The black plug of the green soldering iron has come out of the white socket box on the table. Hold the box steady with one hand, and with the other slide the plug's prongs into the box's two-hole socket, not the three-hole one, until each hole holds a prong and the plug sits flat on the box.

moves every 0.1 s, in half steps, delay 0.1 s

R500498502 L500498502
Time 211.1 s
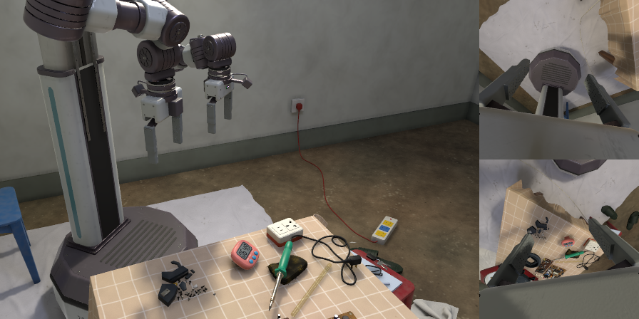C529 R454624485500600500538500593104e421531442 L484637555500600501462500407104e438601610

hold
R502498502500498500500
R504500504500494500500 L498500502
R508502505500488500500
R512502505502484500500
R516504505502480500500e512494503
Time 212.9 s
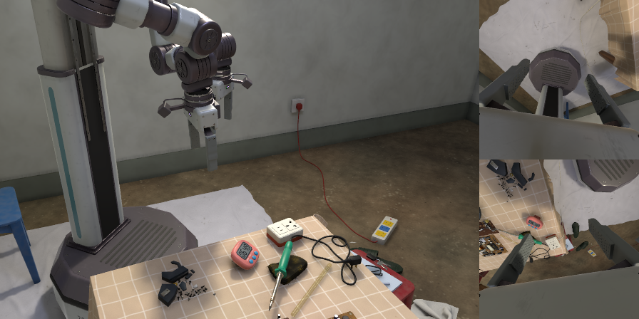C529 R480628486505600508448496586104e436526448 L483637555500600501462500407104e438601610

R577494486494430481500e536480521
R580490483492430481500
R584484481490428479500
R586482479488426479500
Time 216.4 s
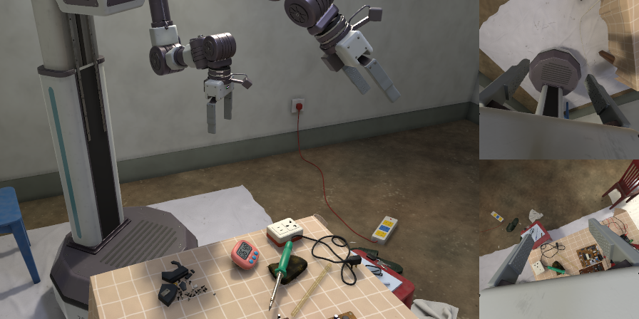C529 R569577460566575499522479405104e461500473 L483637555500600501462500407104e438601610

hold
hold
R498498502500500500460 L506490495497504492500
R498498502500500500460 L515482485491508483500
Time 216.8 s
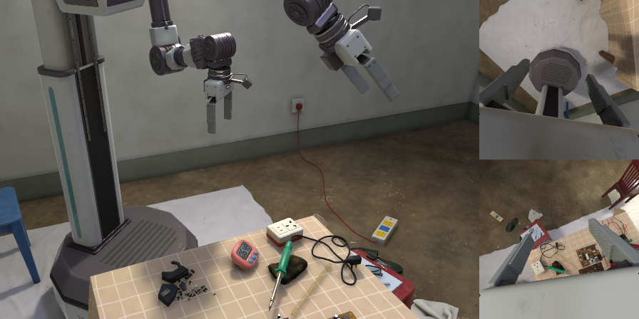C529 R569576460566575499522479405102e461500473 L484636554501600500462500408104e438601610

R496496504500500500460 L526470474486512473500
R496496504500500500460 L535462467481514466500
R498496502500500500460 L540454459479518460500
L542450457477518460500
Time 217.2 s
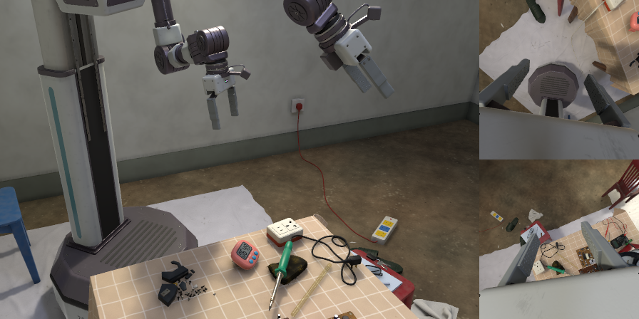C529 R568576460566575499522479405068e461500473 L490630548522597488453500412104e442601616

L542448455475518460500
L540448455473520460500
L536446455471520461500
L534448457471520463500
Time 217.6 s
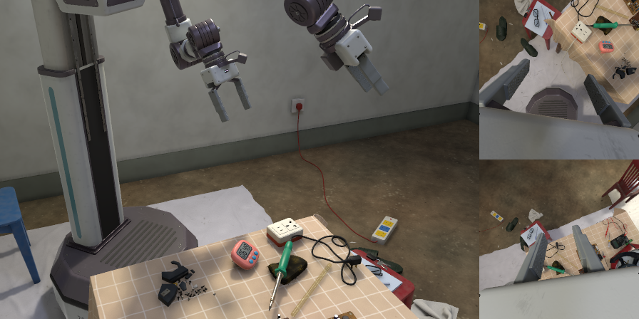C529 R569576460566575499522479405046e461500473 L498620539544584469442500419104e457597626

L525458464476514472500
L516472475483510483500
L508478479487508489500
L502480478489510489500
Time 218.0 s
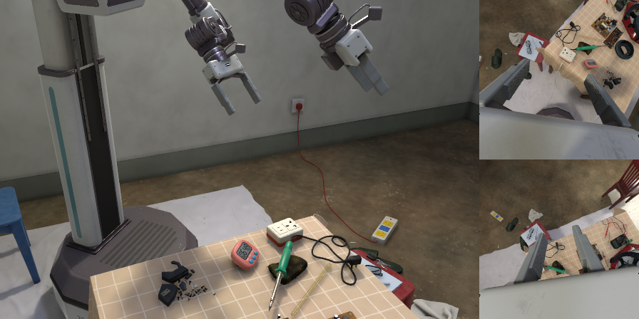C529 R569576461566575499522479405046e461500473 L503613533553572455436500423104e481584633

L502478478489510489500e624388482
R496498502 L504484482489508489500e620366462
L501486484489506491500e603360442
L507492493491504491500e578368430
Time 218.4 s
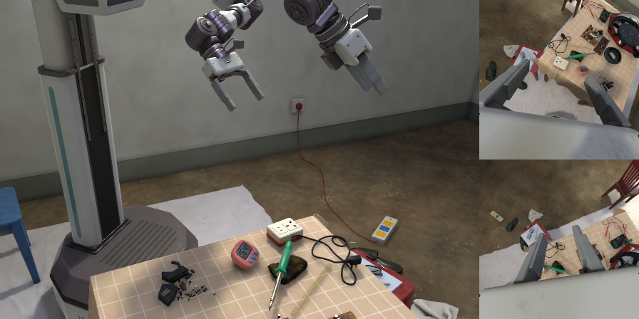C529 R569576461566575499522479405046e461500473 L504609529556564447432499427104e505558626

L503488492491506491500e557370417
L502492496493506491500e534384407
L504490496493506491500e515418413
L506486495493504491500e498484454
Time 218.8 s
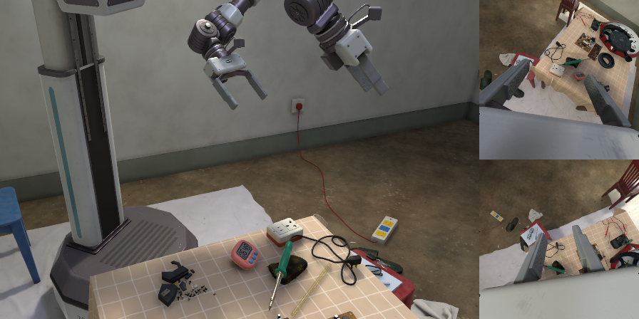C529 R569576461566575499522479405046e461500473 L506606527557557441429499430104e514533606

L508484497491504489500e487542487
L515472491483506485500e480568498
L524460480476510476500e481566508
L527448468468514471500e484560529
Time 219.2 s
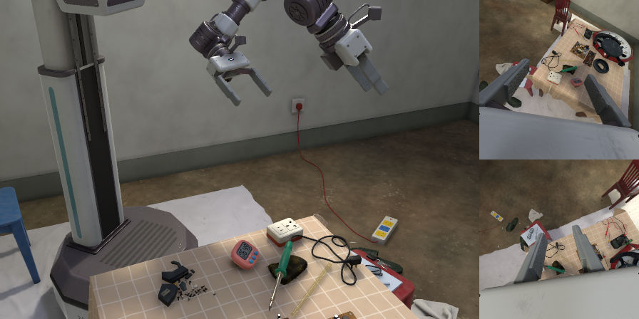C529 R569576461566575499522479405046e461500473 L509602524559546433425499434104e511542604

L525442464464516469500e488550545
L523440464462518471500e490542551
L523442466462518473500e490536547
L518454471470514477500e491530537
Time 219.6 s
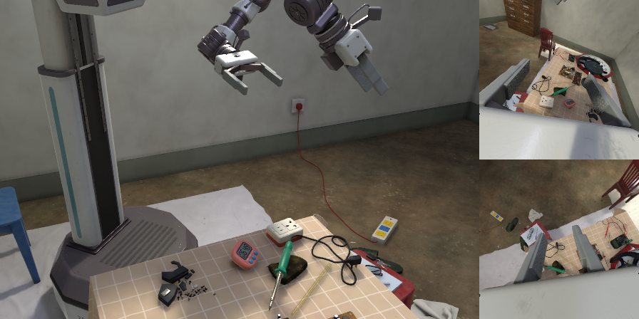C529 R569576461566575499522479405046e461500472 L515591516556517419418499443104e509550612

L512466479477510484500e492522523
L507478489487506491500e495512514
L500490496492504495500e498504506
L498496502
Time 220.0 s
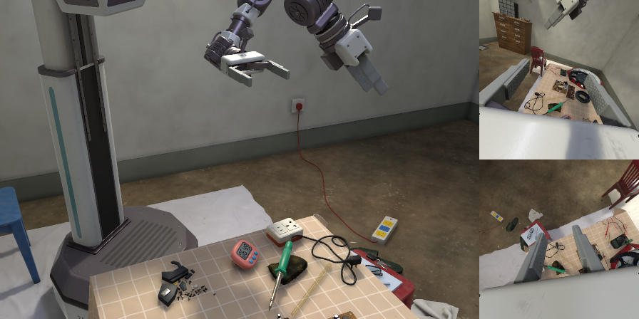C529 R569576461566575499522479405046e461500473 L517586513553504415415500447104e508553615

hold
hold
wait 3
L496498504
hold
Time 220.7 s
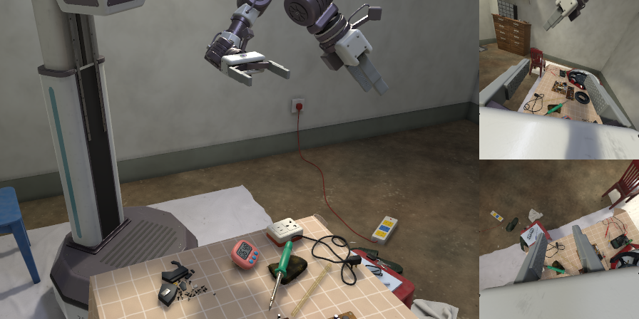C529 R569576461566575499522479405046e461500473 L517586513553503415415500447104e507553615

hold
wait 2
R496502502 L498502502
R496508502e504522504 L498508502e502506498
R496516502e504532504 L498516502e502514498
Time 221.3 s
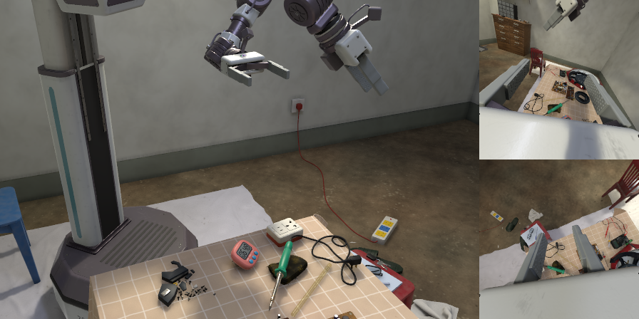C529 R568577461566575499522479405046e461500472 L516587513553503415415500447104e507554616

R498522502e506538504 L498522500e502522498
R498528502e505542506 L498528500e502530500
R498536502e505548506 L498536502e502538500
R496542502e505554506 L498544502e502544500
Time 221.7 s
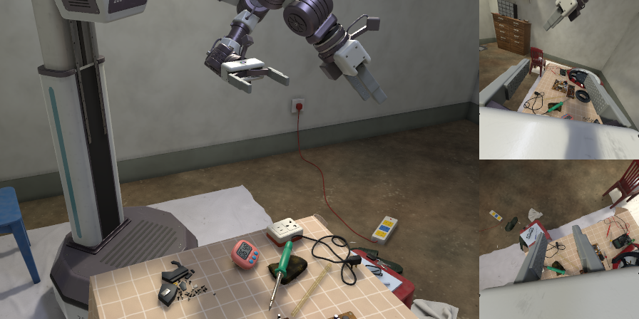C529 R568583461566575499522479405046e461507472 L516593513553503415415500447104e508560616

R498546502e505558506 L498548502e500546498
R498554502e507562507 L498554502e498550498
R498556502e507564507 L498554502e498550500
R496552502e505560506 L498552502e498548500
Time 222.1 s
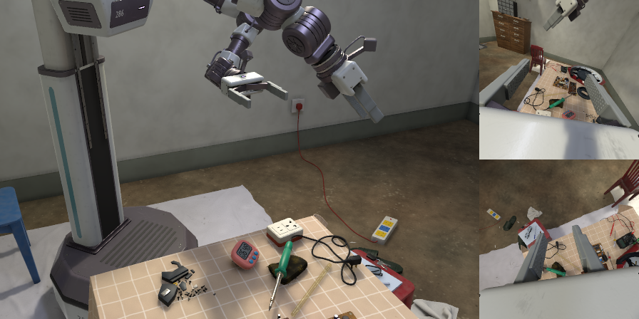C529 R569594461566575499522479405046e461517472 L517603513553503415415500447104e507570615

R496544502e506556504 L498546502e500544498
R496542502e506554504 L498542502e500544498
R498540502e505552506 L498538500e502542500
R498542502e505552506 L498540500e502542500
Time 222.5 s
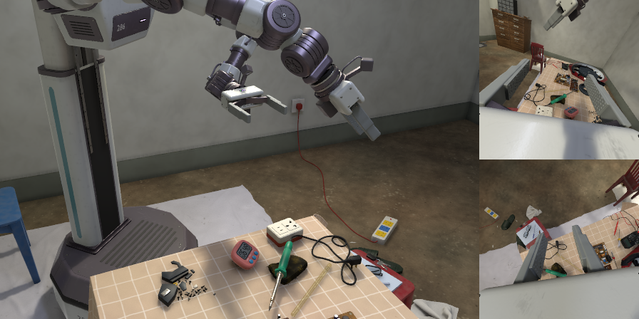C529 R569603460566575499522479405046e461526472 L517612513553503415415500447104e507579615

R498544504e505554506 L498544502e500544498
R496542502e504554504 L498544502e500542498
R496540502e504552504 L498542502e502542498
R496542502e506554504 L498542502e502544500
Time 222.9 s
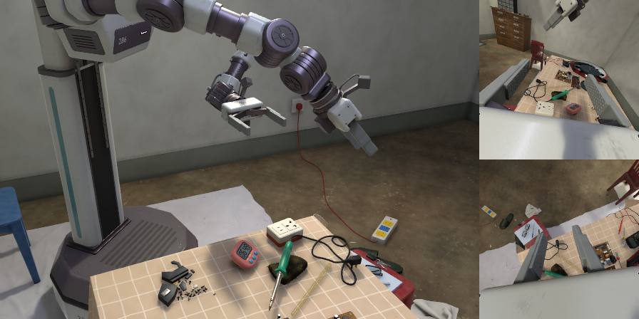C529 R569612461566575499522479405046e461535472 L517621513553503415415500447104e507588615

R498548502e505558506 L498546502e500548500
R498546502e505556506 L498546502e500546500
R498542502e505554506 L498544500e500544498
R498540502e504552504 L498542500e502542498
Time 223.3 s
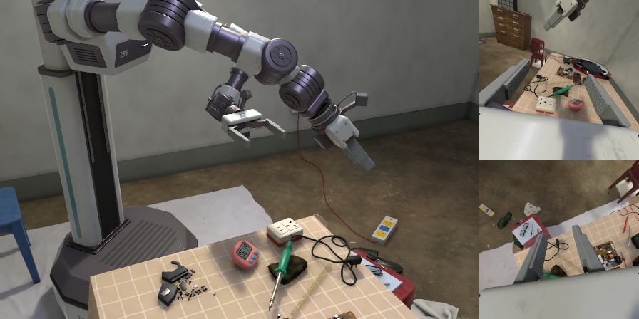C529 R569621461566575499522479405046e461544472 L516631513553503415415500447104e507597615

R498540502e504552504 L498540502e502542498
R496544502e506556504 L498544502e500544500
R496542502e504552504 L498542502e500542500
R496540500e506550504 L498540502e500540500
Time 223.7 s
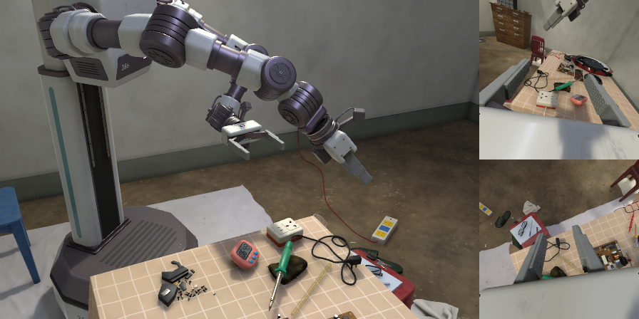C529 R569630461566575499522479405046e461553472 L517639513553503415415500447104e507606615

R498540502e505550506 L498540502e500540498
R498540502e505552506 L498542502e500542498
R498542502e505552506 L498542500e502542498
R498544502e504554504 L498544500e502544500
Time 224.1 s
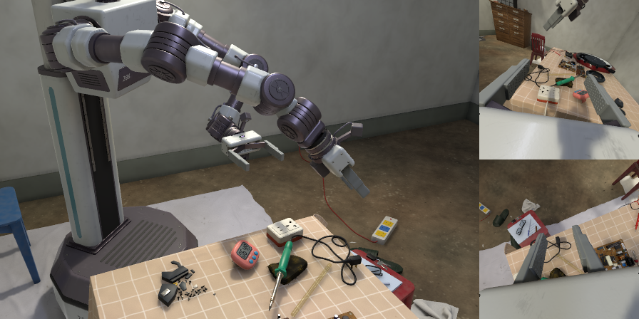C529 R569638461566575499522479405046e461562472 L516648513553503415415500447104e507614615

R498542502e504552504 L498542500e502544500
R498544502e504554504 L498544502e500544500
R498540502e504550504 L498542502e500542500
R498540502e504550504 L498540502e500540500
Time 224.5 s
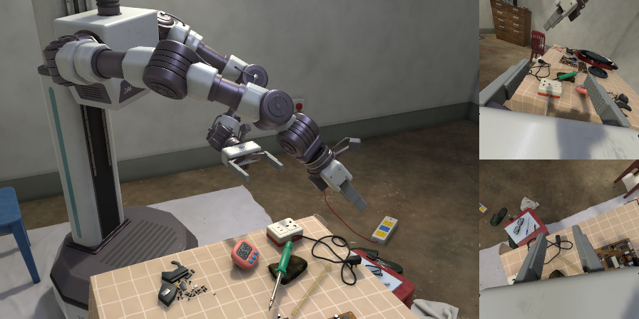C529 R569647461566575499522479405046e461571472 L516657513553503415415500447104e507623615

R496536502e504546504 L498536502e502538500
R496538502e504548504 L498538502e502540500
R498540502e504550504 L500540502e502542498
R498544500e506554504 L500544500e500544498
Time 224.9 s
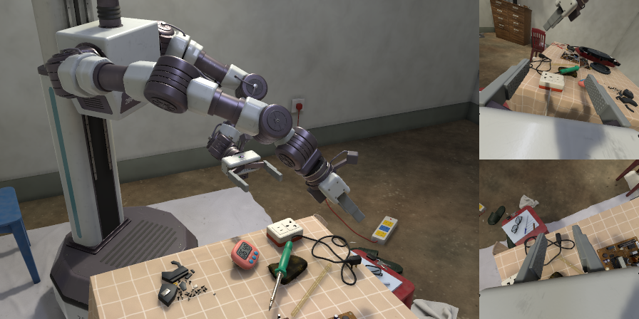C529 R568655461566575499522479405046e461579472 L516664513553503415415500447104e507631615

R498542500e506552504 L500542500e500542498
R498540502e504550504 L498542500e500542500
R498538502e504550504 L498540502e502542500
R498544502e504554504 L498544502e500546500
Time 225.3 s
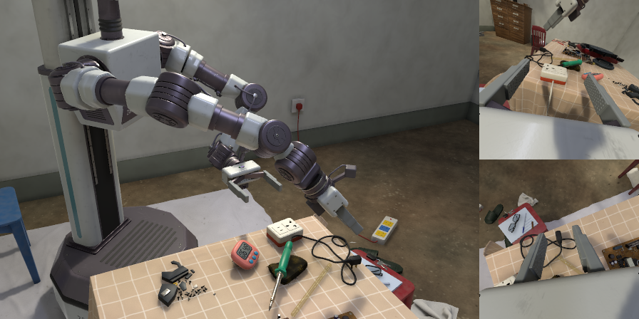C529 R568663461566575499522479405046e461587472 L516673513553503415415500447104e507640615

R498544500e504554504 L498544502e500544500
R498542502e504552504 L498542500e500542498
R498536502e504546504 L498536500e502540498
R498530502e504542504 L498530502e504536500
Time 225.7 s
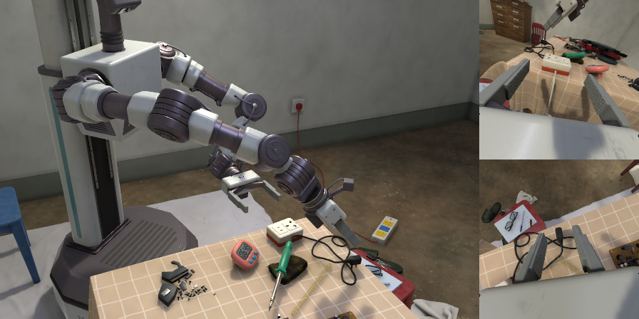C529 R568672461566575499522479405046e461596472 L516682513553503415415500447104e507648615

R498524502e504536504 L498524502e504528500
R498514502e504528504 L500516502e502518500
R498508500 L500510502e502510498
R498502500 Le500504500
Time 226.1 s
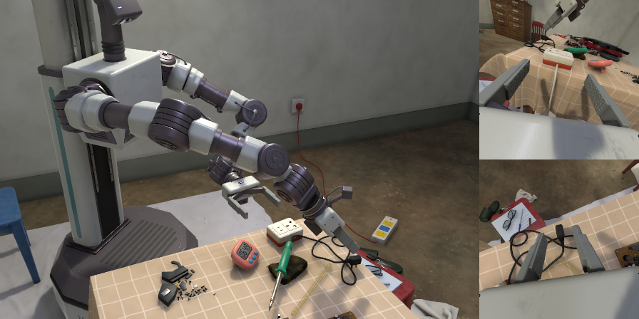C529 R569676461566575499522479405046e461600472 L516685513553503415415500447104e508653615

hold
hold
L498500500
hold
R498500502500500500490 L500500498
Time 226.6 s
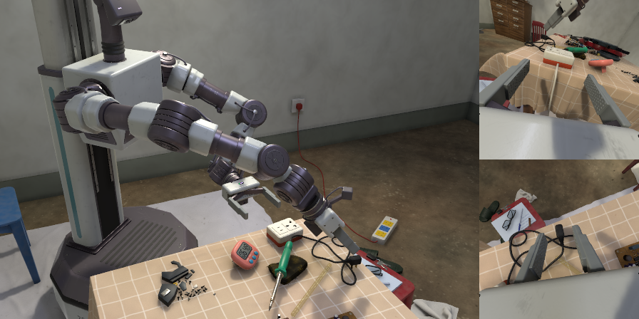C529 R569676461566575499522479405046e461600472 L516686513553503415415500447104e508653615

R500516500 L507500483e498504496
R502536500 L519502463e497508490
R508550501500502500500e515560513 L531506442e493512485
R516544503e520568522 L538508433e492510473
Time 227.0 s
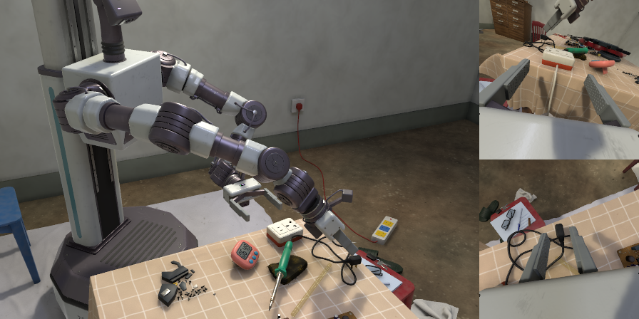C529 R569681461566575499522479405036e463606473 L519686508553503415415500447104e507654614

R520536506e523568534 L535506437
R521530508e528562547 L531504446
R514518505e521544538 L524502456
Re512524521 L521500462
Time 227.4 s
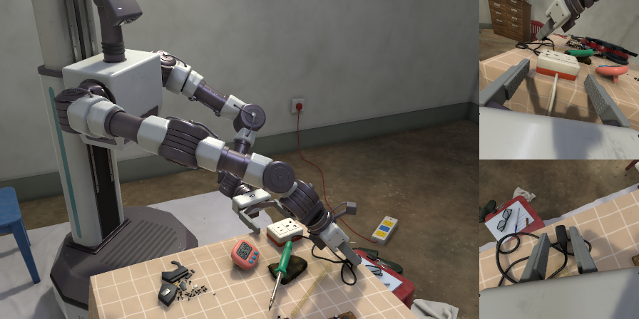C529 R573688461566575499521480404036e467616480 L526687496553503415415500447104e506655607

L512500477502500500500
L505498490
R496498502
hold
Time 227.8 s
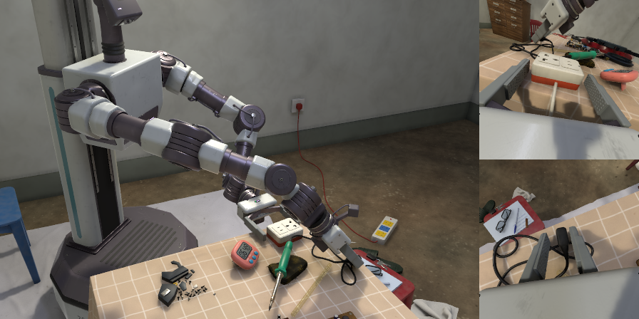C529 R574688461566575498521479404036e467616480 L529688492553504415415500447104e506654604

hold
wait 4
R496498502500500500464 L498498500500500500460
L498498500500500500460
L498498500500500500460
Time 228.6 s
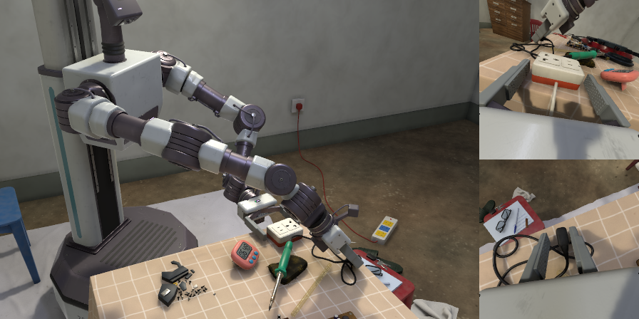C529 R574688461566575499521480404030e467616480 L529688492553504415415500447096e506654604

L500498502500500500464
hold
hold
hold
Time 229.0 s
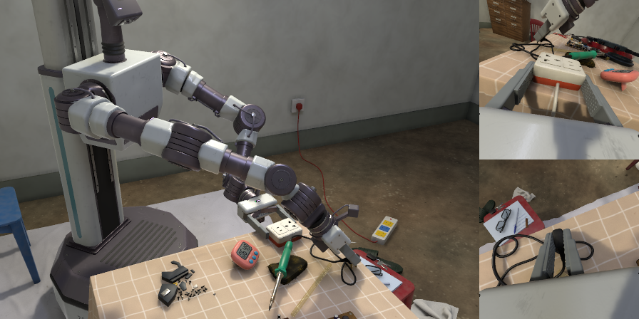C529 R574689461566575499521480404016e467617480 L529688492553504415415500447082e506654604

hold
hold
hold
hold
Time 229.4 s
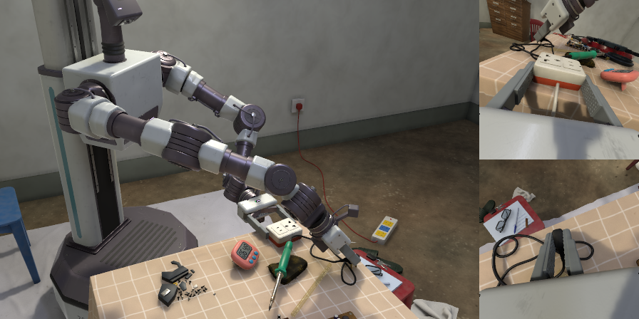C529 R574689461566575499521480404016e467617480 L529688492553504415415500447082e506654604

hold
R494486501
R490460505
R483436509500504500500e484456473
R475424516502514500500e475438466
R464432521504524500500e475440468
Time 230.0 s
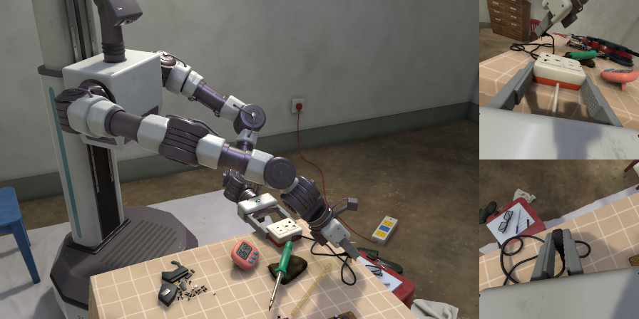C529 R572680462566575497519479404016e463608474 L529688492553504415415500447082e506654604

R458444523504536500500
R454460524506542501500
R454474524506546501500
R454484522506546501500
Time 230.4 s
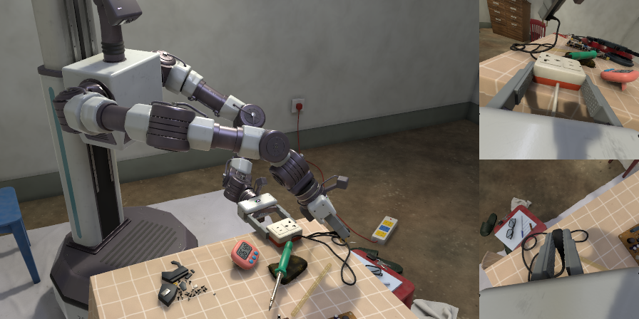C529 R564670466565575484496483402016e459598470 L529688492553504415415500447082e506654604

R454492524506546501500
R452498524506546501500
R452502526506546499500
R450502526506546499500
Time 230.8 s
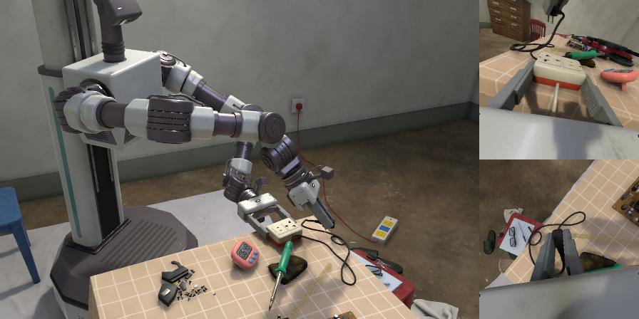C529 R555669471558575468466487407016e460596472 L529688492553504415415500447082e506654604

R450502526506548499500e526494544
R450502526506548499500e530492551
R450502526504546498500e531488557
R449500528504546496500e529482561
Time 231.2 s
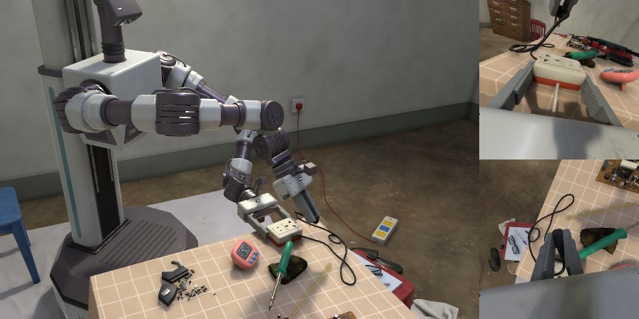C529 R546669475547576455439492422016e465593480 L529688492553504415415500447082e506654604

R449500528504546496500e526476566
R447502528504548496500e526476572
R447502528504548496500e524478572
R450500526504546496500e520482568
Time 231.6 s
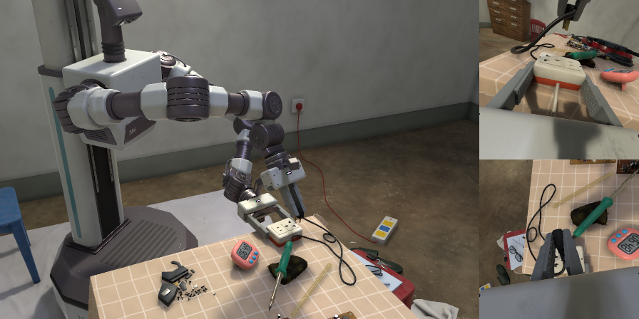C529 R536669481534576445418496443016e469588492 L529688492553504415415500447082e506654604

R452500524502542496500e517490560
R460508521502534496500e514498549
R473522516502524498500e513506539
R485532509502514498500e511510531
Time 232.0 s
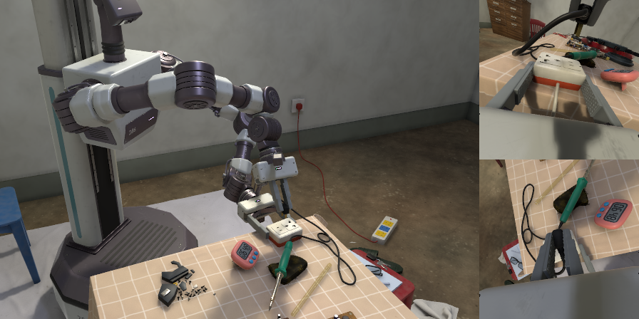C529 R528670485522576439406500466016e471586502 L529688492553504415415500447082e506654604

R494536503e510512525
R496530502e508512519
R498516502
R498504500
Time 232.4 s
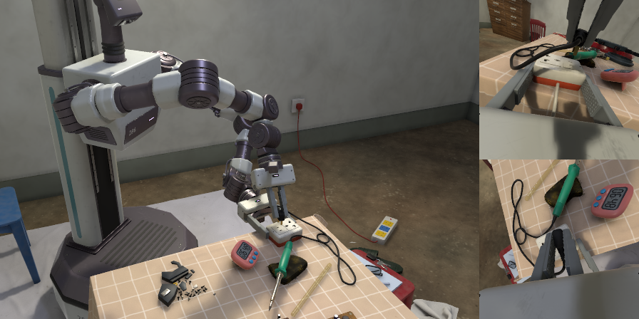C529 R527677486519576439405500470016e472587505 L529688492553504415415500447082e506654604

hold
hold
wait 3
R500498500
hold
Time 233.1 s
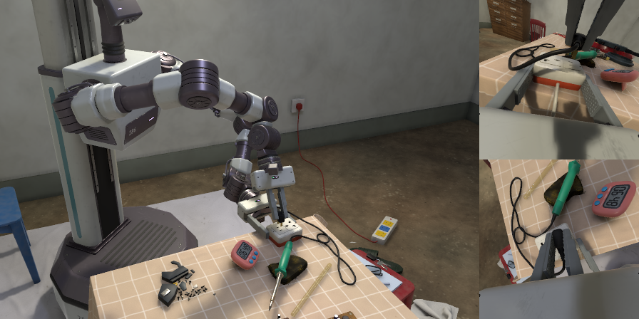C529 R527677485520577439405500470016e472587505 L529688492553504415415500447082e506654604

hold
hold
R498504500502498502500
R498508500504498504500
R496510498506498504500
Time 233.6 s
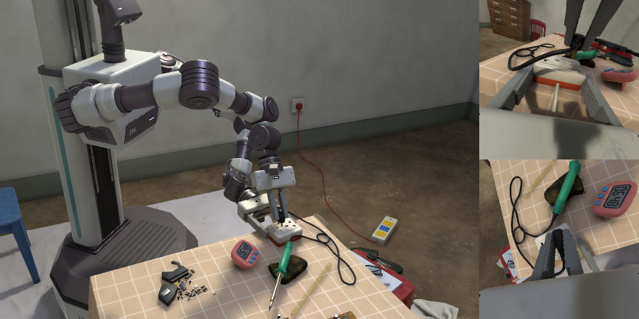C529 R527678485519578440405499469016e472588505 L529688492553504415415500447082e506654604

R496508498506498502500
R496508500506498502500
R498510502
R498510500
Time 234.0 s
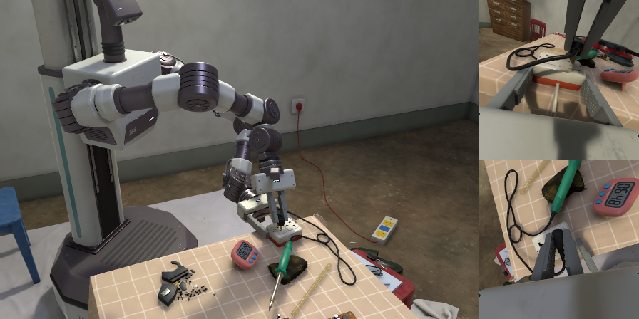C529 R527680485518580443405499468016e472589503 L529688492553504415415500447082e506654604

R498510500
hold
hold
hold
R498508500
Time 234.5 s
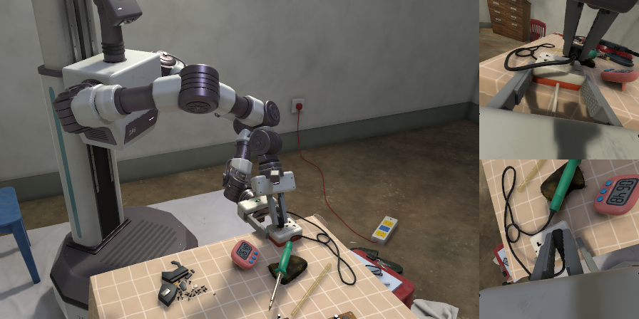C529 R527681485518580443405498468016e472590503 L529688492553504415415500447082e506654604

R498516500
R498522500
R500522500
R500524500
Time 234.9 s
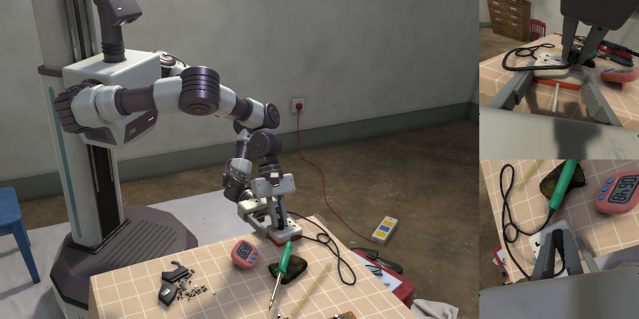C529 R527683485518579442405499468016e473591503 L529688492553504415415500447082e506654604

R498528500
R498524500
R498522500
R498516500
R498508500
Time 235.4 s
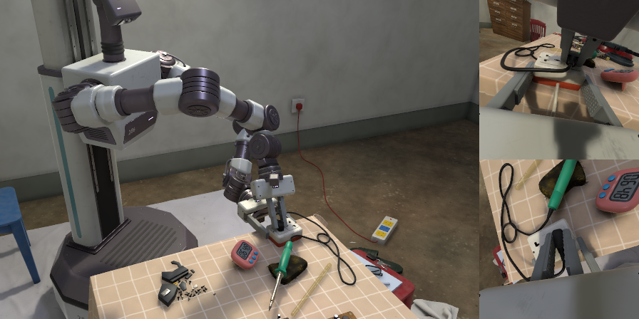C529 R527684485518579442405499469016e473592503 L529688492553504415415500447082e506654604

R498502500
R498496500
R498494500
hold
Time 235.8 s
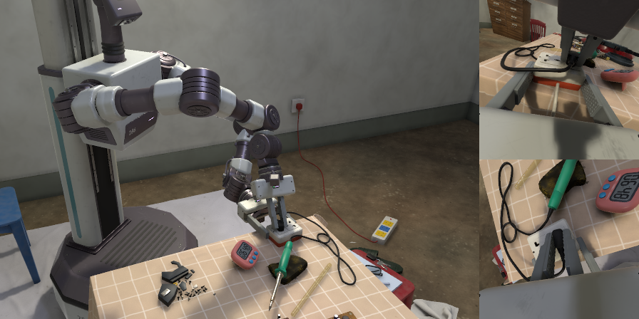C529 R527684485518580443405499468016e473592503 L529688492553504415415500447082e506654604

R498498500
R498502500
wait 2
R498502500500500500510 L498498500500500500521
hold
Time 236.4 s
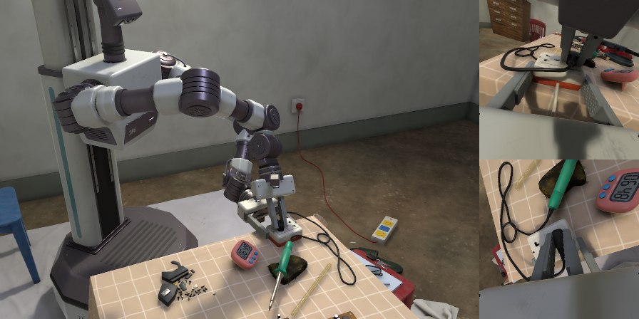C529 R527684485518580443405499468016e473592503 L529688492553504415415500447083e506654604

hold
hold
hold
hold
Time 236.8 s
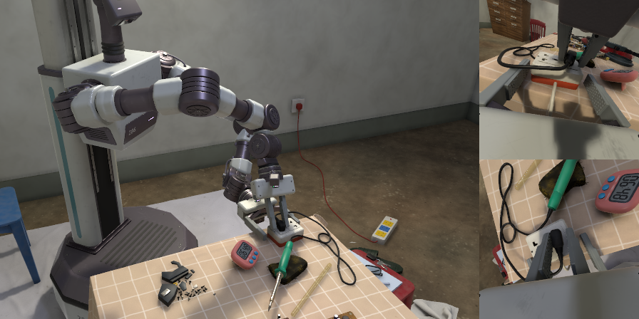C529 R527684485518580443405499468025e473592502 L529688492553504415415500447103e506654604

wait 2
R500502500 L498500504
R498482502 L486498521
R498458506 L472496542
R492432519e491450517 L461492563
R487422533e487434535 L456490571
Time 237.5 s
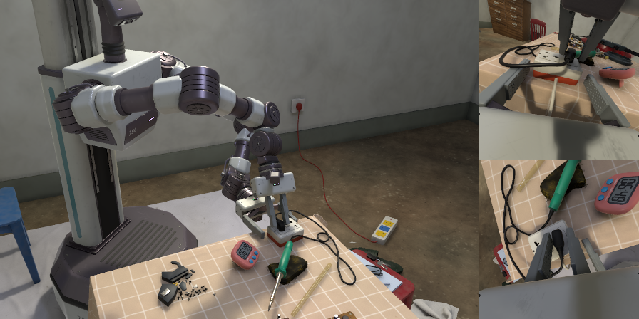C529 R527679486518580443405499468026e471586503 L525688497553504415415500447103e506655610

R487428537e487442537 L461492563e491524559
R490444529e490460527 L468494549
R493468515 L482496527
hold
